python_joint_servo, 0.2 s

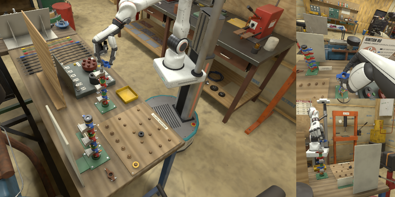R joints -16 -5 107 -7 41 19, 610 215 357, 5 38 -92, 99 -14 0, 13, tips 22 42 176, 22 88 178, 9 64 89, -14 60 80, -31 59 73. Torso joints 502. Base. Camera 755 1105 983, -30 -64 -71, -93 35 8
arm.servo_j([-0.278, -0.087, 1.871, -0.114, 0.718, 0.324])
arm.gripper.move(0.013)
arm.move_thumb(0.022, 0.042, 0.176)
arm.move_index(0.022, 0.088, 0.178)
arm.move_middle(0.009, 0.064, 0.089)
arm.move_ring(-0.014, 0.060, 0.080)
arm.move_little(-0.031, 0.059, 0.073)
torso.move(0.502)
base.move(0.000, 0.000, 0.000)

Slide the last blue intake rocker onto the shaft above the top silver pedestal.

arm.servo_j([-0.206, -0.051, 1.847, -0.030, 0.704, 0.205])
arm.gripper.move(0.000)
arm.move_thumb(0.023, 0.054, 0.174)
arm.move_index(0.024, 0.076, 0.175)
arm.move_ring(-0.014, 0.060, 0.079)
arm.move_little(-0.030, 0.059, 0.073)
